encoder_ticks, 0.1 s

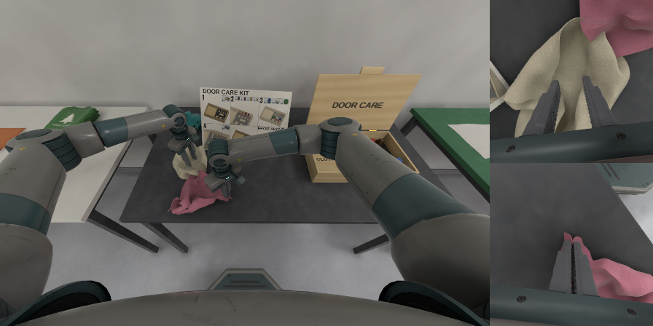R joints 72 7 -100 100 -109 82 -124, 475 77 26, -1 0 -100, -64 77 0, 3. L joints 71 38 -89 85 -105 78 -67, 656 259 26, 1 0 -100, -91 42 0, 36. Torso joints 764. Base. Head 0 52. Camera 132 2 682, 61 0 -79, 0 -100 0
2873,2124,913,3187,805,2980,643,3,2857,2485,1036,3016,859,2934,1289,36,764,0,0,2048,2048,2639

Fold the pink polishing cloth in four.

2873,2124,913,3186,805,2980,642,5,2851,2483,1034,3013,855,2928,1288,36,764,0,0,2048,2048,2639
